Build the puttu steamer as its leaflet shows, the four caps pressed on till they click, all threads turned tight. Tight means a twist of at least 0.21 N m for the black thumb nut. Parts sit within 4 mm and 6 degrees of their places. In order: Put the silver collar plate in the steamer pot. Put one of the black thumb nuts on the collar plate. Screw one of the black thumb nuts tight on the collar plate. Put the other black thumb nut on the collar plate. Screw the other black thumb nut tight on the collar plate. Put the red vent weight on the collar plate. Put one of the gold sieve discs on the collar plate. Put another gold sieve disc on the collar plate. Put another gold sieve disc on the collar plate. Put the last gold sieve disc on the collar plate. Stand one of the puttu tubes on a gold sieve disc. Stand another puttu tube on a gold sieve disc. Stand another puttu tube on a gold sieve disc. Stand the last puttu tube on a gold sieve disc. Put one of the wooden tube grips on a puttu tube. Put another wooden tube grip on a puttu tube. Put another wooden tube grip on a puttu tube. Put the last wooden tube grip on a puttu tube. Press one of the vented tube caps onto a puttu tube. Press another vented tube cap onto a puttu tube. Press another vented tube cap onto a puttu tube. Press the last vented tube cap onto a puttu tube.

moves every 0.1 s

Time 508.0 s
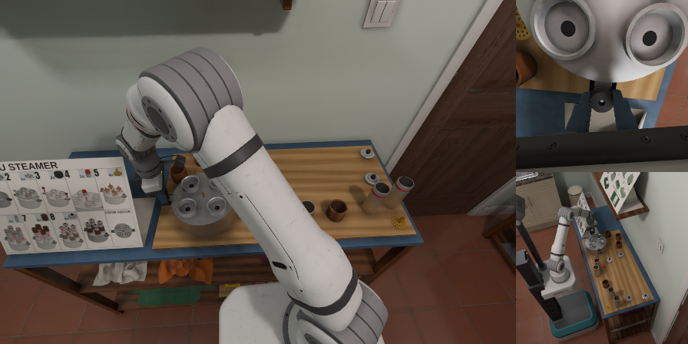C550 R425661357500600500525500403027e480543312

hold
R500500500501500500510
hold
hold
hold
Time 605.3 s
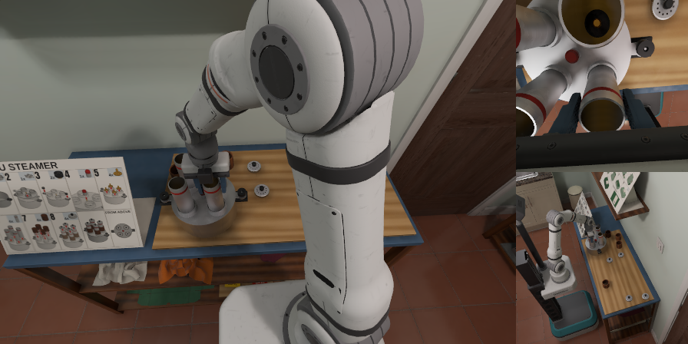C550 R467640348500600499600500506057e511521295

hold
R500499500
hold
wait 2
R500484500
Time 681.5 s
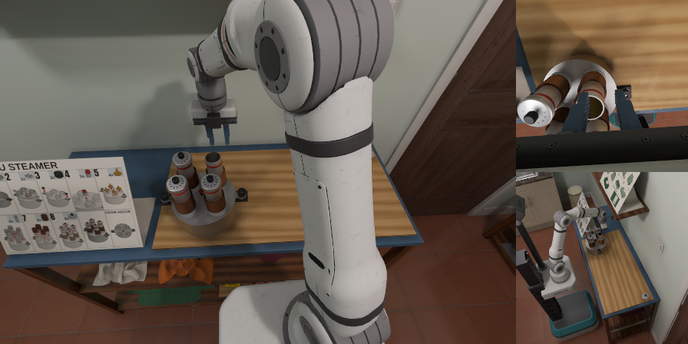C550 R473623379499600500600501505033e513525306

R552517517500500499506
R552516517
R552516518
R552516518500500500500
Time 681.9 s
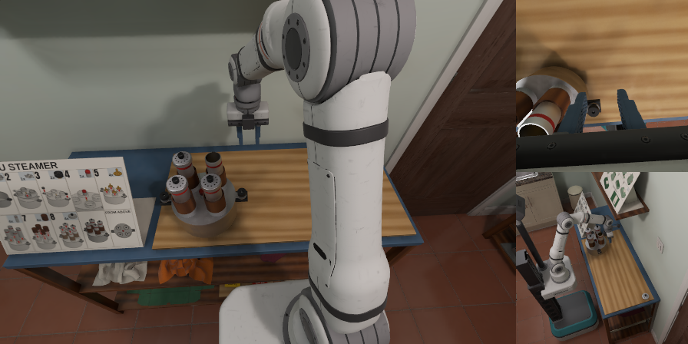C550 R494630387500600500600500505039e519525310

R552517518
R552517517
R552516517
R552516517
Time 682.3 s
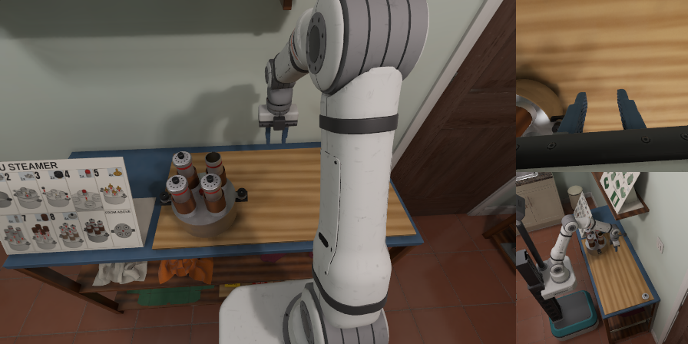C550 R515637394499600500600501505039e527528317

R552516518
R552516518
R552517517
R552517517
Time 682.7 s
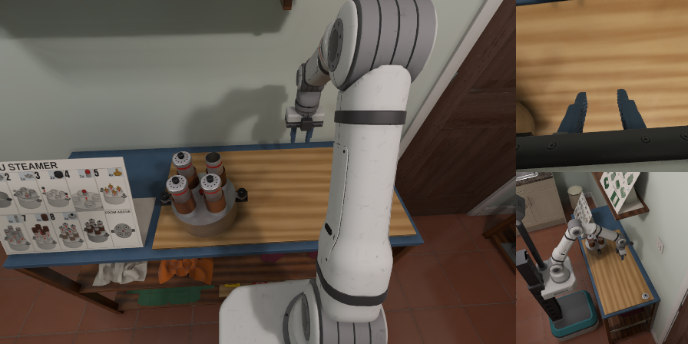C550 R536643401499600500600501505039e535533325

R552517518
R551516518500500499500
R551516517
R552516517
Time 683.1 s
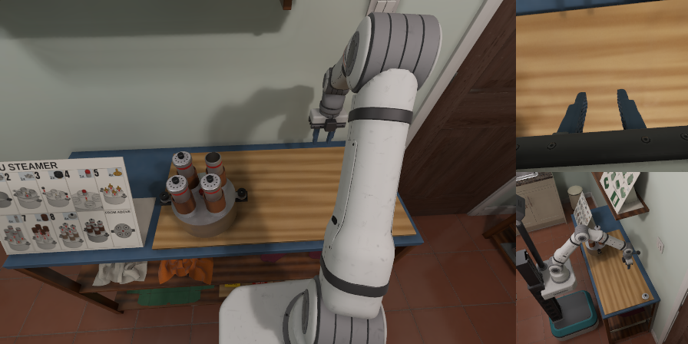C550 R557650408500600500600500505039e545540333

R552517517
R552517517
R551517517
R552516517
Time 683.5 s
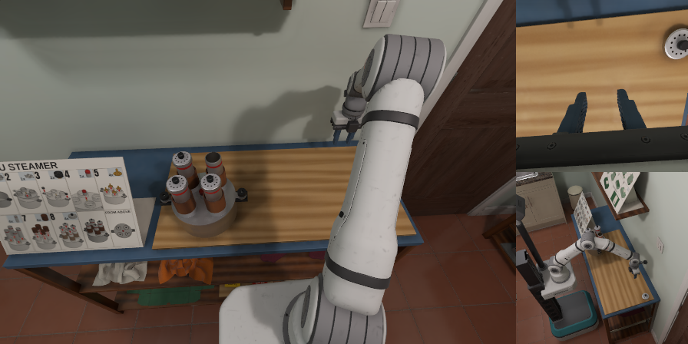C550 R578657416500600500600500505039e556550340

R552516518
R552517518
R550518517
R548519516
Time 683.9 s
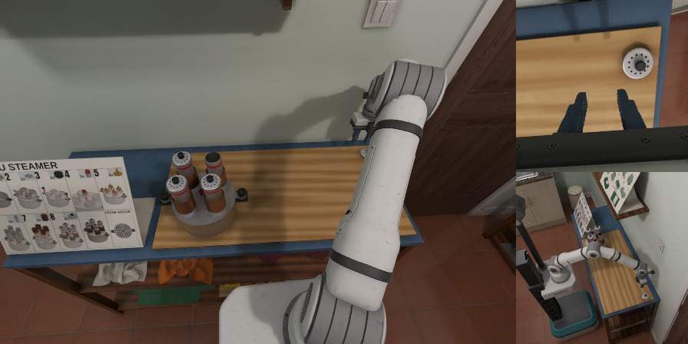C550 R599664423500600500600500506039e567564347

R544520514
R532521510
R518519506
R507512502
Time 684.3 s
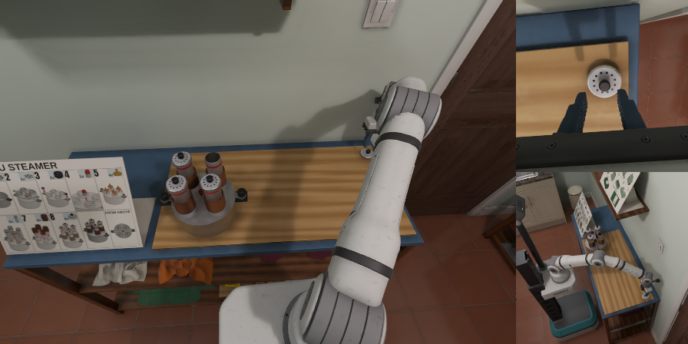C550 R612672427500600500600500506039e575578351

hold
hold
R499499500
hold
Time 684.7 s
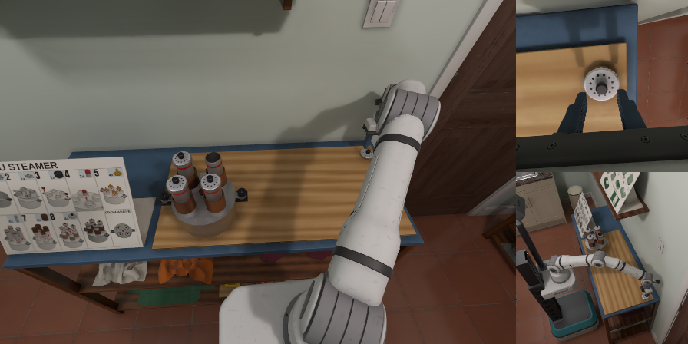C550 R613673428500600501600500506039e575578351

hold
R500506501
R500512501
R500518501499500500500
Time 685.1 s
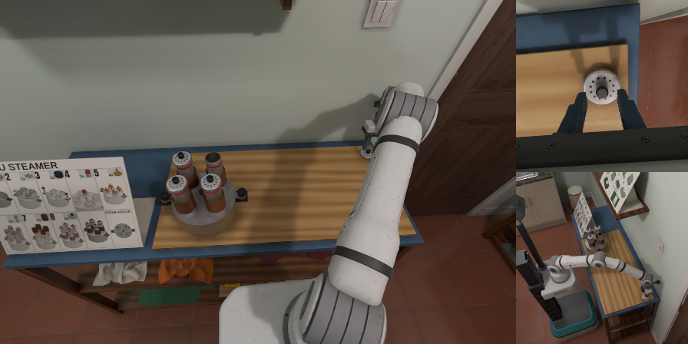C550 R613676428500600500600500506039e575580351

R500517500
R500515500
R500512500
R500508500
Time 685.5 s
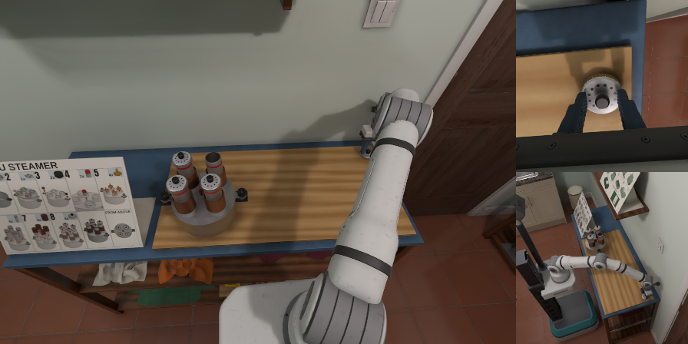C550 R613682428500600500600500506039e576584353

hold
R500501500500500500462
hold
hold
hold
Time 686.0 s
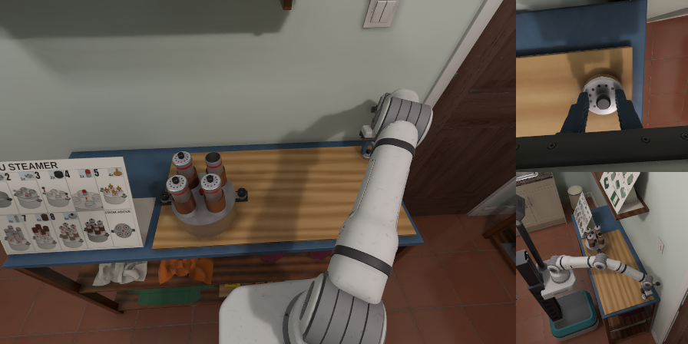C550 R613682428500600500600500506034e576585353

R501501499
hold
hold
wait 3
R500484499
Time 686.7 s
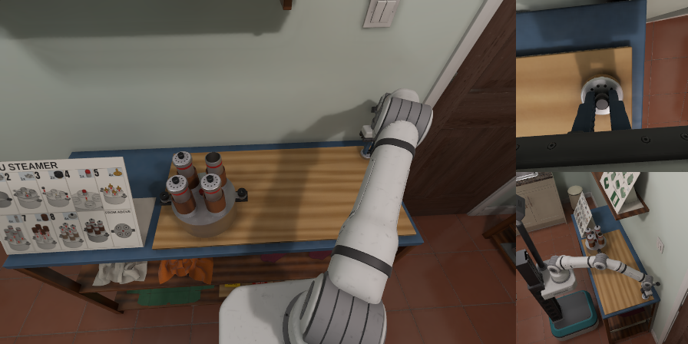C550 R613682428500600500600500505016e576584353

R498467499
R488456496
R474459491
R460467486
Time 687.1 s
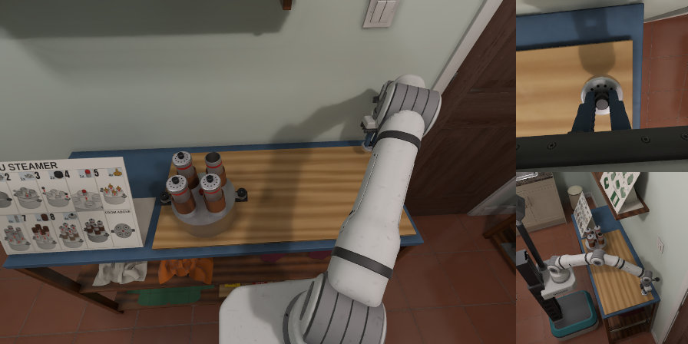C550 R610670427500600500600500505016e572572350

R452473483
R448479481
R448480481
R447481481
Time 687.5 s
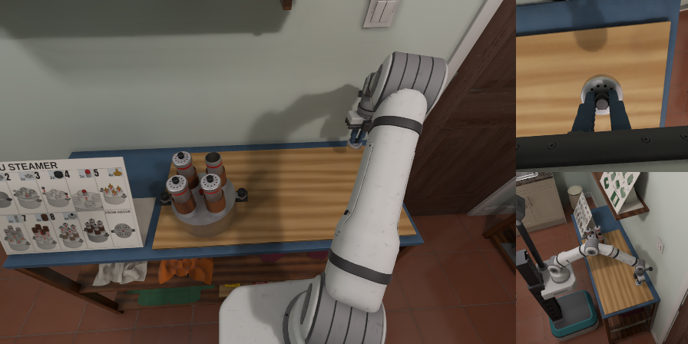C550 R588659419500600500600500505016e561555343

R447481481
R447481481
R448481481
R448481481
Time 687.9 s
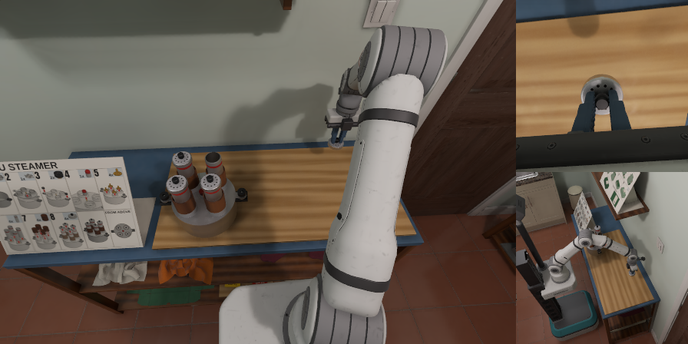C550 R567651411501600500600499505016e549543335

R447481481
R447481481
R447481481
R448481481
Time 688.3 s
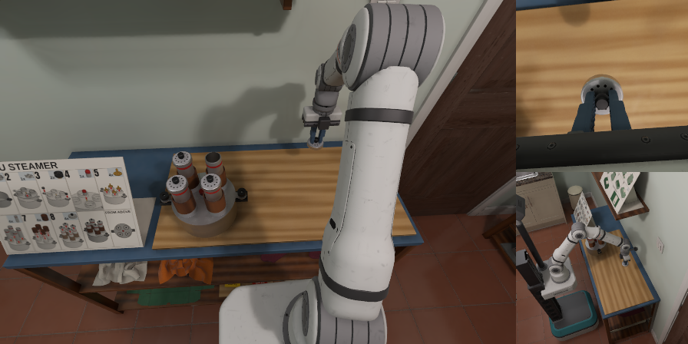C550 R545644403501600500600499505016e539534327

R448481481
R447481481
R447481481500500501500
R447481481
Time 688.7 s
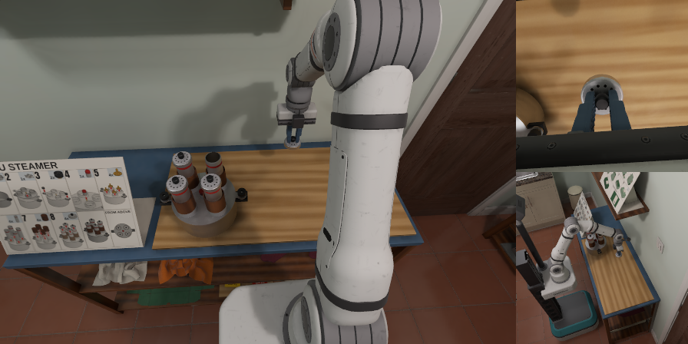C550 R524636396500600500600500505016e530528318

R447481481
R447481481
R447482481
R447481481
